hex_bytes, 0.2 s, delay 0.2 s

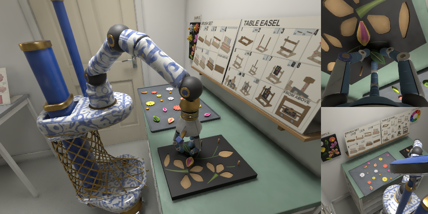R 83 436 437, 0 100 0, -53 0 85, 28, tips 0 -20 146, 20 12 147, -20 11 146. Base. Camera 470, -3 49 87, 100 6 0

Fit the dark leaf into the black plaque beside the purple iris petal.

800800800800800800C518007E08018108088017EA806802800800800
